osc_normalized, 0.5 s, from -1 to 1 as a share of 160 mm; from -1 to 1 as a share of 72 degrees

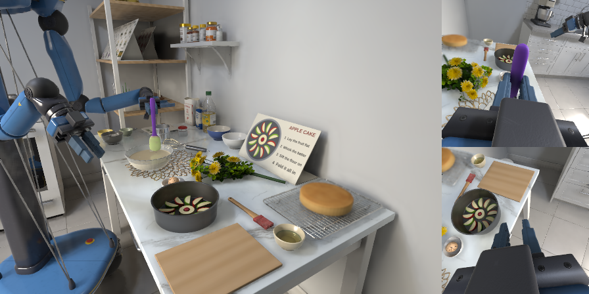R 481 -410 252, 65 -31 -70, -43 -90 0, 25. L 511 108 262, 37 -91 -19, -93 -37 0, 19. Base. Camera 817 -1052 502, 0 94 -34, 100 0 0

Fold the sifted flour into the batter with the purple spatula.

[0.000, 0.000, 0.000, 0.000, 0.000, 0.000, 0.46, -0.208, -0.409, -0.200, -0.014, -0.006, -0.003, 1.00, 0.000, 0.000, 0.000]
